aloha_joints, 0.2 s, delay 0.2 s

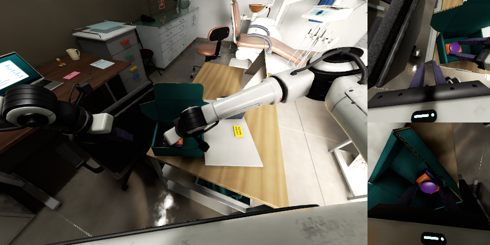R joints 94 22 -114 113 -124 56 74, 459 0 852, 39 24 -89, -52 85 0, 71. L joints 98 63 -101 130 -102 64 -119, 425 177 940, 31 -25 -92, -18 -96 20, 26. Torso joints 364. Base. Head -7 50. Camera 147 -9 1329, 64 -8 -76, -12 -99 0
[1.709, 1.099, -1.769, 2.263, -1.772, 1.112, -2.076, 0.20, 1.637, 0.379, -1.998, 1.964, -2.168, 0.981, 1.284, 0.56, 0.364, 0.000, 0.000, 0.000, -0.121, 0.869]

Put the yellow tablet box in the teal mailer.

[1.709, 1.097, -1.769, 2.264, -1.773, 1.113, -2.074, 0.20, 1.732, 0.456, -1.939, 2.064, -2.048, 1.036, 1.245, 0.56, 0.364, 0.000, 0.000, 0.000, -0.121, 0.869]
